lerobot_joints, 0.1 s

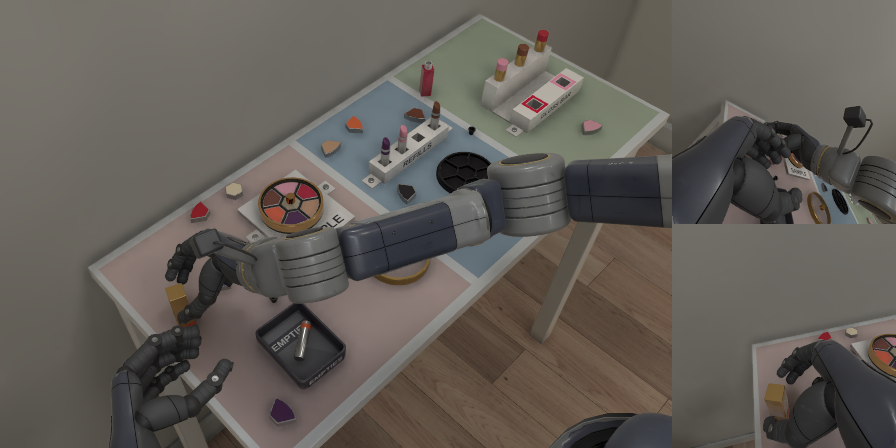R joints -16 61 -62 61 6 -70 120, 604 193 854, 32 57 -75, 85 -53 -4, 49, tips 15 15 124, 24 79 126, 6 78 125, -10 41 63, -22 40 57. L joints 73 32 -46 86 102 -82 18, 475 251 938, -4 -99 -13, -100 3 6, 38, tips 14 -20 124, 21 -74 125, 4 -73 125, -13 -74 121, -28 -76 109. Torso joints 490. Base. Camera 139 414 1581, 42 -47 -78, -74 -67 -1
{"right_j1.pos": -16.2, "right_j2.pos": 60.8, "right_j3.pos": -61.7, "right_j4.pos": 61.3, "right_j5.pos": 6.5, "right_j6.pos": -69.9, "right_j7.pos": 119.8, "right_grip.pos": 51, "right_thumb_x.pos": 14.9, "right_thumb_y.pos": 14.8, "right_thumb_z.pos": 124.2, "right_index_x.pos": 23.6, "right_index_y.pos": 78.9, "right_index_z.pos": 125.5, "right_middle_x.pos": 6.3, "right_middle_y.pos": 78.4, "right_middle_z.pos": 125.2, "right_ring_x.pos": -9.8, "right_ring_y.pos": 41.3, "right_ring_z.pos": 62.8, "right_little_x.pos": -21.9, "right_little_y.pos": 39.8, "right_little_z.pos": 57.4, "left_j1.pos": 73.0, "left_j2.pos": 31.7, "left_j3.pos": -45.9, "left_j4.pos": 86.3, "left_j5.pos": 102.4, "left_j6.pos": -82.2, "left_j7.pos": 17.7, "left_grip.pos": 40, "left_thumb_x.pos": 14.3, "left_thumb_y.pos": -20.3, "left_thumb_z.pos": 123.9, "left_index_x.pos": 20.7, "left_index_y.pos": -73.5, "left_index_z.pos": 125.4, "left_middle_x.pos": 4.1, "left_middle_y.pos": -73.5, "left_middle_z.pos": 125.1, "left_ring_x.pos": -12.8, "left_ring_y.pos": -74.2, "left_ring_z.pos": 121.1, "left_little_x.pos": -27.9, "left_little_y.pos": -75.7, "left_little_z.pos": 109.0, "t1.pos": 489.8, "forward.pos": 0.0, "left.pos": 0.0, "turn_left.pos": 0.0}

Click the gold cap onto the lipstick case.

{"right_j1.pos": -13.6, "right_j2.pos": 60.5, "right_j3.pos": -61.1, "right_j4.pos": 67.5, "right_j5.pos": 6.9, "right_j6.pos": -74.4, "right_j7.pos": 118.2, "right_grip.pos": 65, "right_thumb_x.pos": 14.6, "right_thumb_y.pos": 7.9, "right_thumb_z.pos": 124.1, "right_index_x.pos": 23.3, "right_index_y.pos": 86.0, "right_index_z.pos": 125.2, "right_middle_x.pos": 6.2, "right_middle_y.pos": 85.7, "right_middle_z.pos": 125.4, "right_ring_x.pos": -9.8, "right_ring_y.pos": 41.3, "right_ring_z.pos": 64.1, "right_little_x.pos": -21.9, "right_little_y.pos": 40.2, "right_little_z.pos": 57.6, "left_j1.pos": 73.1, "left_j2.pos": 31.7, "left_j3.pos": -45.9, "left_j4.pos": 86.3, "left_j5.pos": 102.4, "left_j6.pos": -82.2, "left_j7.pos": 17.7, "left_grip.pos": 40, "left_thumb_x.pos": 14.4, "left_thumb_y.pos": -20.2, "left_thumb_z.pos": 123.9, "left_index_x.pos": 20.7, "left_index_y.pos": -73.9, "left_index_z.pos": 125.4, "left_middle_x.pos": 4.0, "left_middle_y.pos": -73.6, "left_middle_z.pos": 125.0, "left_ring_x.pos": -12.8, "left_ring_y.pos": -74.9, "left_ring_z.pos": 121.3, "left_little_x.pos": -27.9, "left_little_y.pos": -75.9, "left_little_z.pos": 109.0, "t1.pos": 489.9, "forward.pos": 0.0, "left.pos": -0.1, "turn_left.pos": 0.0}
